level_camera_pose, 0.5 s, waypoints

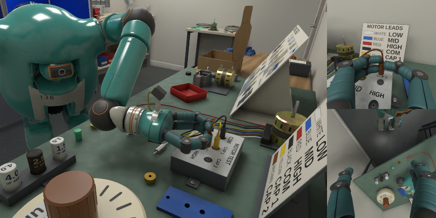R -359 6 576, 0 100 0, 85 0 53, 126, tips 0 -75 146, 12 74 147, -12 74 147. L 108 240 382, 96 1 -29, -29 -1 -96, 4, tips 0 12 129, 12 -7 131, -12 -11 131. Base. Camera 338, 2 44 90, 100 -5 0
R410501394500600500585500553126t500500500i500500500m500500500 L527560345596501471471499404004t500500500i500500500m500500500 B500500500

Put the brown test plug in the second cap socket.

L528562345596501471471499404000t500486491i500512493m500513493
